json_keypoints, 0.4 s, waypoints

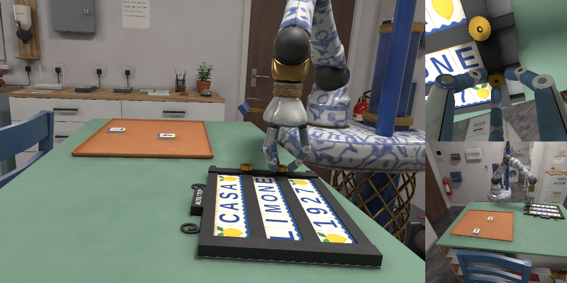R 355 408 42, 0 0 -100, -80 -59 0, 30, tips 0 -23 146, 20 11 146, -20 12 146. Base. Camera 593 1081 259, -12 -96 -24, -99 12 4
{"arm": {"points": [354.4, 408.8, 162.3, 374.7, 423.3, 42.2, 334.3, 393.4, 42.3], "thumb": [0.0, -23.4, 146.5], "index": [19.9, 11.4, 146.3], "middle": [-19.8, 11.7, 146.5]}, "base": [0.0, 0.0, 0.000]}

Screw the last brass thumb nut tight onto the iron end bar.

{"arm": {"points": [354.2, 408.5, 160.2, 365.7, 416.1, 40.2, 343.0, 400.0, 40.2], "thumb": [0.0, -16.1, 146.5], "index": [14.7, 8.8, 146.4], "middle": [-14.6, 7.9, 146.6]}}
